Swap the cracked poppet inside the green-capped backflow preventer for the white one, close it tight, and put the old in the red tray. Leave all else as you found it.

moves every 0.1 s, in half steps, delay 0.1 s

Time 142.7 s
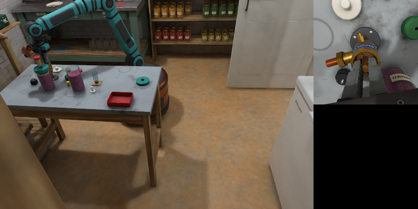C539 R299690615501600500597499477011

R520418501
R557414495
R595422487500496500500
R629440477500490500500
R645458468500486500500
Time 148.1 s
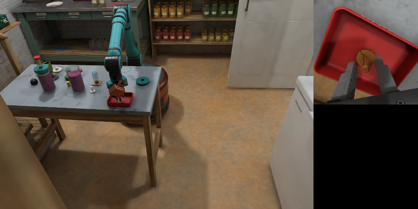C539 R431714532500600500586500552030

R492454508
R475448519
R449452535500498500500
R419456555500496500500
R395464570500494500500
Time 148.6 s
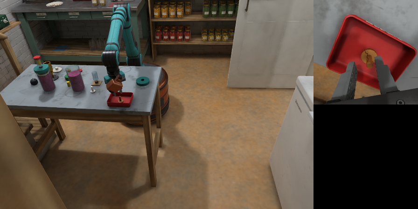C539 R428706534500600500585500552030

R383470579
R378480584500496500500
R377488586500496500500
R382496583500496500500
R390504577
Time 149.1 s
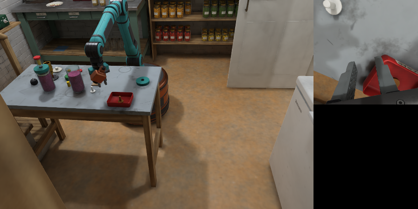C539 R402701551500600500583500555030

R409512565
R433516548
R460514530
R482506514
hold
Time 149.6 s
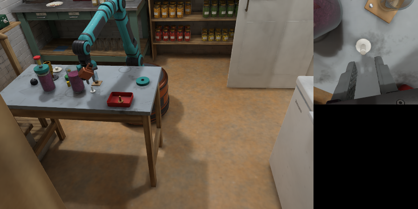C539 R384703563501600500583500556030

hold
R501498502
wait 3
R504496501
hold
hold
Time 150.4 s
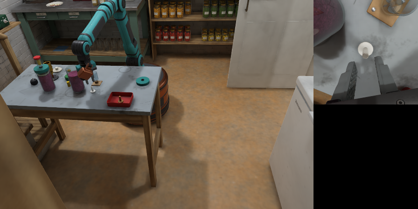C539 R383704564500600500583500556030

R501498502
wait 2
R501522502
R499546504
R499560504
R500554502
R501534502
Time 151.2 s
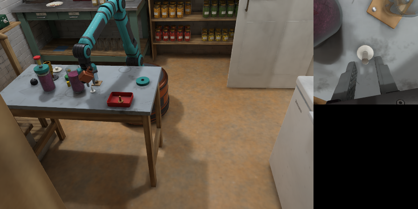C539 R383710564500600500583500556030

R502514500500500500479
hold
hold
hold
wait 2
R500476502
